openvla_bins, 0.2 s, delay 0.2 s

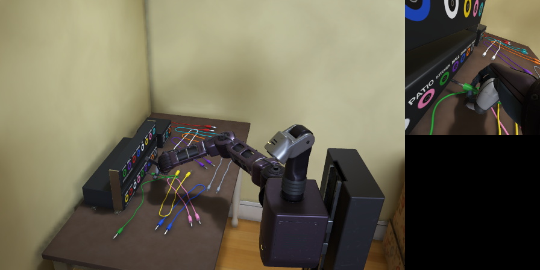R -214 186 1767, -45 73 51, 22 -47 86, 3, tips 16 26 90, 16 47 91, 5 38 53, -9 36 47, -18 35 42. Base. Camera 1054, 1 -88 -48

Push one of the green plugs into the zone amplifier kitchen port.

128 128 128 128 128 128 0 128 128 128 128 128 128 128 128 128 128 128 128 128 128 128 128 128 128
